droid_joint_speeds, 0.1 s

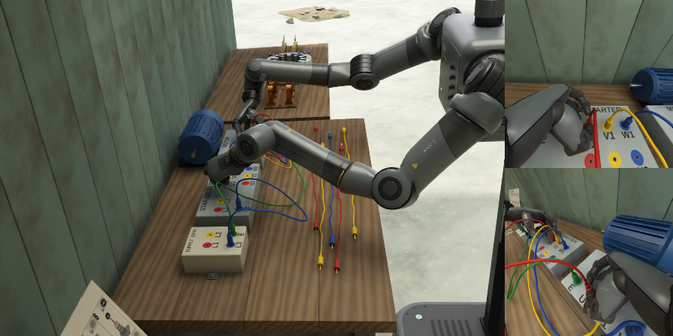R joints 48 30 -9 52 76 -86 -6, 658 -223 69, -45 52 -73, 86 46 -21, 0, tips 14 35 107, 25 56 110, 6 45 63, -14 43 56. L joints 38 14 -25 79 29 -60 61, 711 27 83, 3 -64 -77, -97 -21 13, 5, tips 17 -31 108, 25 -62 109, 6 -44 75, -13 -40 66. Torso joints 649. Base. Camera 405 1353 814, 15 -87 -47, -99 -12 -10

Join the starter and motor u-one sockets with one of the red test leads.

[0.00, 0.00, 0.00, -0.01, 0.00, 0.00, -0.01, 0.99, 0.000, 0.000, 0.000, 0.000, 0.000, 0.000, 0.000, 0.000, 0.000, 0.000, 0.000, 0.000, 0.00, 0.00, 0.00, 0.00, -0.01, 0.00, 0.00, 0.94, 0.000, 0.000, 0.000, 0.000, 0.000, 0.000, 0.000, 0.000, 0.000, 0.000, 0.000, 0.000, 0.000, 0.000, 0.000, 0.00]
